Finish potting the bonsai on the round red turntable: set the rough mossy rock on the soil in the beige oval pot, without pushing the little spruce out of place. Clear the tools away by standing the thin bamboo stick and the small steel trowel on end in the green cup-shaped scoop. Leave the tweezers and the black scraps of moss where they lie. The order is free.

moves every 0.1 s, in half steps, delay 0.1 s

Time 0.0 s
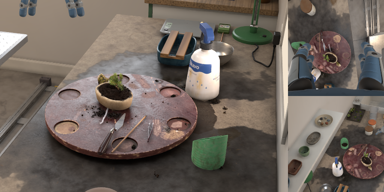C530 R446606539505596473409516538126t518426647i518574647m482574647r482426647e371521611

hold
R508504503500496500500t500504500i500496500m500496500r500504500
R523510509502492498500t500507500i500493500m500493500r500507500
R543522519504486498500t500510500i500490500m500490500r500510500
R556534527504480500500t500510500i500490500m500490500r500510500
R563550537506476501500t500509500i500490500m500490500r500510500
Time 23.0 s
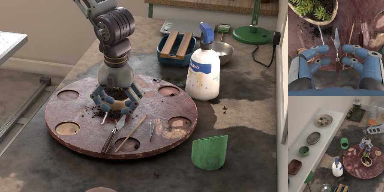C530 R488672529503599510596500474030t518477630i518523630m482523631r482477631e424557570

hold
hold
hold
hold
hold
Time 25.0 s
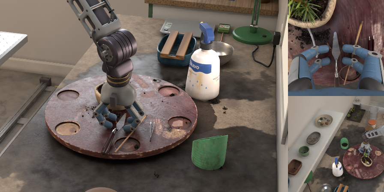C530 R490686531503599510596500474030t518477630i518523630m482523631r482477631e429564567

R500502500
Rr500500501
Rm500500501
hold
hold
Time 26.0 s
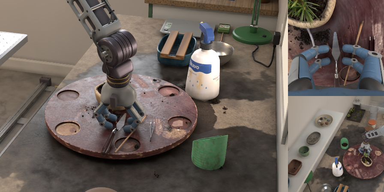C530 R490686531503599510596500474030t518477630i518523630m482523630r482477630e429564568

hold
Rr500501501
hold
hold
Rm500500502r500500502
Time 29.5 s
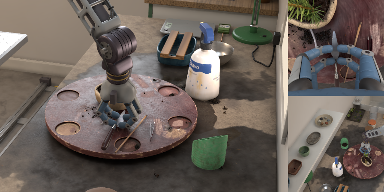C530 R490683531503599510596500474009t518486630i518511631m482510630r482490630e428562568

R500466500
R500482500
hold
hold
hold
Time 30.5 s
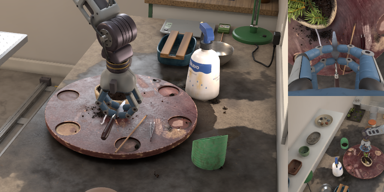C530 R489676531503599510596500474009t518486630i518511631m482510630r482490630e426558570

R512494501501506496500
R524486501505510491500
R540476499510514487500
R554470497516520482500
R562466498518522480500
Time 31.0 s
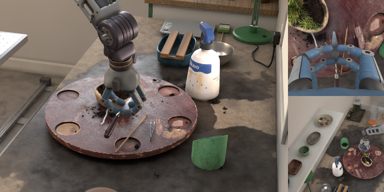C530 R495672531509599514594496467009t518486630i518511631m482510630r482490630e426559569

R564464498519522477500
R564466496521522477500
R562466496521522477500
R564466496523522475500
R562466494523522475500
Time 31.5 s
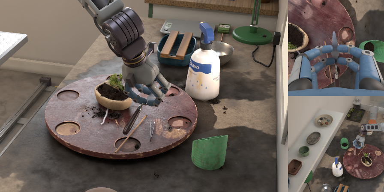C530 R513663530532591527583486447009t518486630i518511631m482510630r482490630e427562566

R559468491523520477500
R557466491525518477500
R555472487525518477500
R553470487525518477500
R550472484525518477500
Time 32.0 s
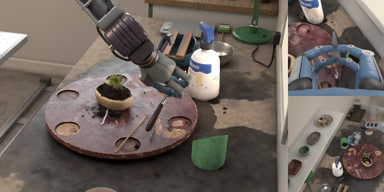C530 R529653529556574538569484429009t518486630i518511631m482510630r482490630e428569561

R548472480525518477500
R543474477527518476500
R541476475527518476500
R537478471527516476500
R535476470525516477500
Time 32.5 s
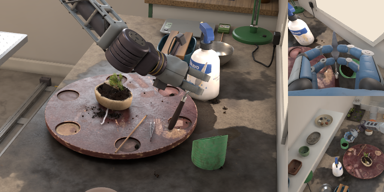C530 R543645523576550542553491416009t518486630i518511631m482510630r482490630e430578555

R532476466525516477500
R528474462525516475500
R523476457525516475500
R519474455525516475500
R516474454525516475500
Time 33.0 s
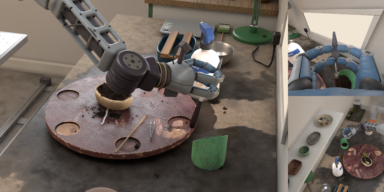C530 R551638513590522539539502408009t518486630i518511631m482510630r482490630e432588550

R512478452523516475500
R507506457519514477500
R502536468514510482500
R500550484507506491500
R500544496
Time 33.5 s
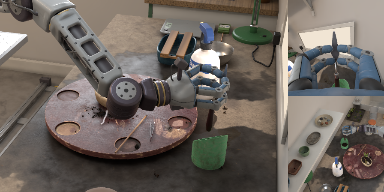C530 R554636501596496529529513405009t518486630i518511631m482510630r482490630e433601545

R500526502
hold
hold
hold
hold
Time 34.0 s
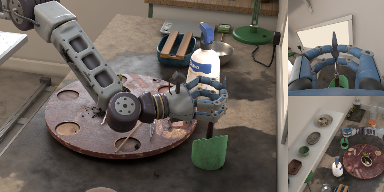C530 R554642501596495528528513405009t518486630i518511631m482510630r482490630e433605544

hold
hold
hold
R503516496504500501500
R505534491508500503500
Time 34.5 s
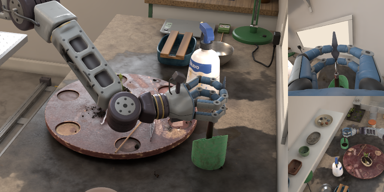C530 R554642501596495528528513405009t518486630i518511631m482510630r482490630e433605544

R506548487510500503500
R506548485510500503500
R506544487511500505500
R505530489509500505500
R503522490508500503500
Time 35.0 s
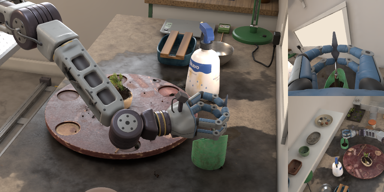C530 R555653498596496528528523407009t518486630i518511631m482510630r482490630e434619543

R503518490508502503500
R503516492508502503500
R503514494506500501500
R501512494504500501500
hold
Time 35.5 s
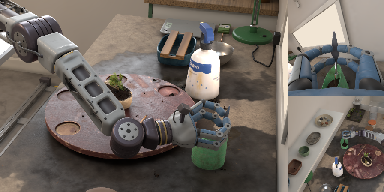C530 R556658496596496527527530409009t518486630i518511631m482510630r482490630e434628542

hold
hold
hold
hold
hold
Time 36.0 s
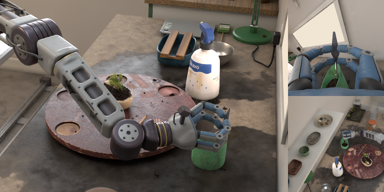C530 R556659495596497527527531409009t518486630i518511631m482510630r482490630e434629542

hold
Rt500503499i500495497m500497498r500503498
Rt500497501i500503499m500504500r500496500
Rt500488500i500514500m500515500r500485500
Rt500484500i500520500m500520501r500480501
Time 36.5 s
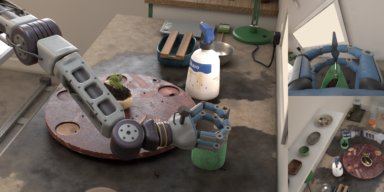C530 R556659495596497527527531409009t518486630i518511630m482510630r482490630e434629542

Rt500486500i500518501m500517501
Rr500490500
R498498500i500504500
R488488497
R473478491
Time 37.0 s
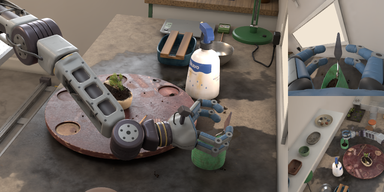C530 R556659495596497527527531409046t518469631i518531631m482530631r482470631e434628542

R460466489
R456464487
R458464489
R469474490
R483484496
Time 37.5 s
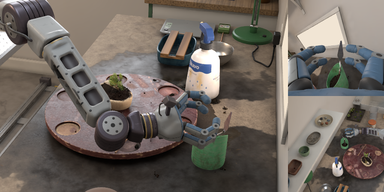C530 R547651492596496527526531409046t518468631i518531631m482531631r482469631e430612539

hold
hold
hold
hold
hold
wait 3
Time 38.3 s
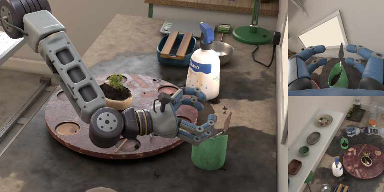C530 R544649492596497527527531409046t518469631i518531631m482531631r482469631e429609539

hold
R483492494t500501500i500498500m500498500r500502500
R467484492502498502500t500505500i500494500m500494500r500506500
R458482499509494511500t500508500i500491500m500491500r500509500
R459490513516492518500t500510500i500489500m500489500r500511500
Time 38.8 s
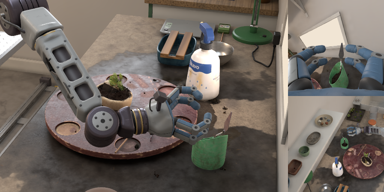C530 R541647491596497527527532409043t518470631i518529631m482529631r482471631e427606538

R473500524519490524500t500511500i500493500m500493500r500510500
R490514529522490528500i500495500m500495500r500505500
R498518532524492529500t501500500i500499500m500499500r500501500
R498518532522492530500t500496499i500494498m500494498r500504498
R496518531522494530500t500497500i500498500m500498500r500501500
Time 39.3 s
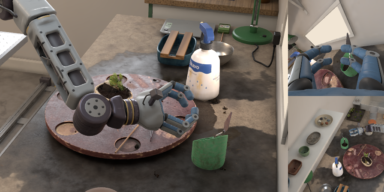C530 R535649497593512535524554419020t518483631i518519631m482519631r482482631e424596539

R493518529522496532500t500503500i500498500m500498500r500502500
R493518527520498532500t500503499i500498499m500498499r500502499
R491518525518498532500t500506498i500492497m500492497r500508497
R489518526518500532500t500502500i500500501m500500501r500500501
R489518524518502534500t500502500i500497500m500498500r500502500
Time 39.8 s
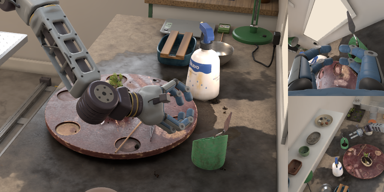C530 R533654505585530543509573432015t518483630i518514629m482514629r482486629e425591542

R487518524516502534500t500499501i500504502m500504502r500496502
R485518522516504534500
R484518520516506534500
R482516516514508535500
R482514514512508533500
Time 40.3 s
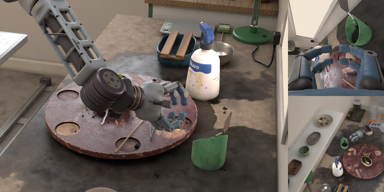C530 R529660512575548546482582445016t518484630i518515631m482515631r482484630e426587545

R480516515510510533500
R480518515510512535500
R477514513510514535500
R477516509508514533500
R477514507506514534500
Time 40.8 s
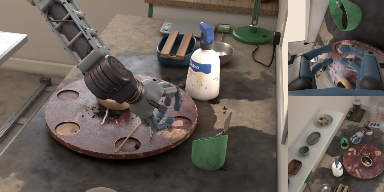C530 R523664515562564545451576458016t518484630i518516631m482516631r482484630e426582548

R476514505506516534500
R474512503504518532500
R474514503502520532500
R474512503502522532500
R474512499502522530500
